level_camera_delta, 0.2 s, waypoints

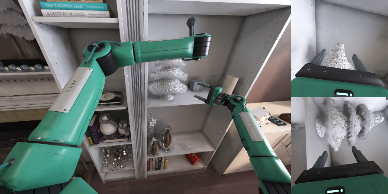R 353 295 611, -63 -1 78, 0 -100 -1, 82. L 184 33 637, -11 5 99, 99 0 11, 90. Camera 1486, 0 49 87, 100 0 0

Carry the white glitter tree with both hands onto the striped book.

R500509500 L501509501
